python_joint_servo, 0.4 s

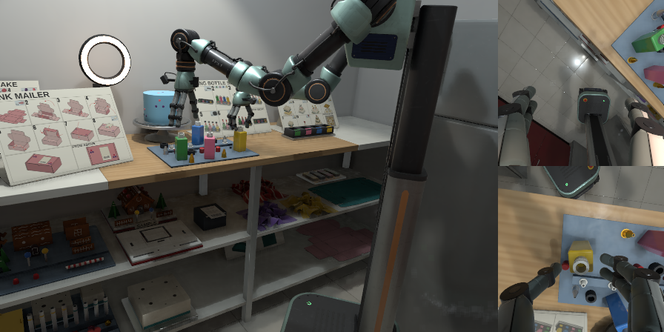R joints 23 -3 84 -2 -106 -60, 535 -221 120, 0 0 -100, 49 87 0, 56, tips 0 -37 146, 12 36 147, -12 36 147. L joints 38 -6 78 -5 -116 91, 589 196 220, 0 0 -100, 0 -100 0, 126, tips 0 75 145, 12 -74 147, -12 -74 147. Torso joints 891. Base. Camera 62 1256 466, 26 -91 -32, -95 -30 6
right.servo_j([0.396, -0.044, 1.459, -0.042, -1.855, -1.050])
right.gripper.move(0.056)
right.move_thumb(0.000, -0.037, 0.146)
right.move_index(0.012, 0.036, 0.147)
right.move_middle(-0.012, 0.036, 0.147)
left.servo_j([0.655, -0.101, 1.363, -0.089, -2.017, 1.595])
left.gripper.move(0.126)
left.move_thumb(0.000, 0.075, 0.145)
left.move_index(0.012, -0.074, 0.147)
left.move_middle(-0.012, -0.074, 0.147)
torso.move(0.891)
base.move(0.000, 0.000, 0.000)

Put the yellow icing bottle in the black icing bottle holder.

right.servo_j([0.380, -0.041, 1.388, -0.039, -1.765, -1.048])
base.move(0.000, 0.000, 0.001)
